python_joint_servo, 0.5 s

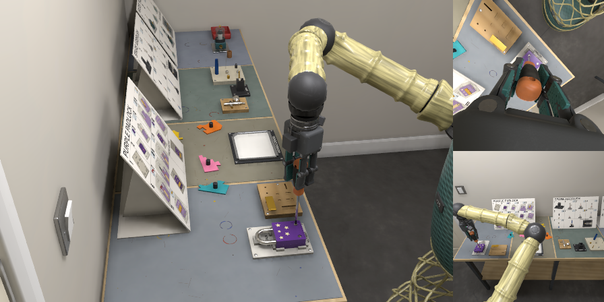R joints 112 22 95 107 -67 -97 -131, 587 91 194, 0 -1 -100, -62 79 -1, 30. Torso joints 478. Base. Camera 679 1081 930, 7 -83 -56, -100 -8 -1
arm.servo_j([1.955, 0.378, 1.650, 1.864, -1.165, -1.686, -2.285])
arm.gripper.move(0.030)
torso.move(0.478)
base.move(0.000, 0.000, 0.000)

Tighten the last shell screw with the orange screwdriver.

arm.servo_j([2.021, 0.387, 1.568, 1.868, -1.117, -1.617, -1.679])
arm.gripper.move(0.021)
